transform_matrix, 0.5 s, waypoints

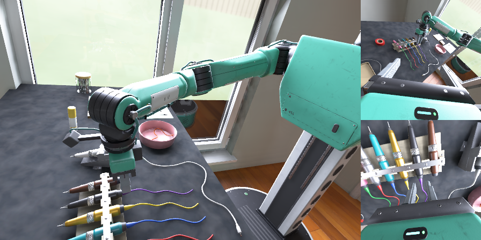R 753 -59 832, -13 1 -99, -15 -99 1, 26. L 552 306 1050, 40 -80 -44, -81 -53 24, 110. Camera 859 284 1224, -49 -73 -48, -87 47 17
right matrix: 0.980 -0.145 -0.134 0.753 -0.145 -0.989 0.011 -0.059 -0.135 0.009 -0.991 0.832; gripper: 0.026
left matrix: 0.431 -0.810 0.398 0.552 -0.263 -0.535 -0.803 0.306 0.863 0.241 -0.444 1.050; gripper: 0.110

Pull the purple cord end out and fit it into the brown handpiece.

right matrix: 0.981 -0.145 -0.128 0.747 -0.144 -0.989 0.016 -0.060 -0.129 0.003 -0.992 0.801
left matrix: 0.430 -0.810 0.399 0.552 -0.264 -0.535 -0.802 0.306 0.863 0.239 -0.444 1.050
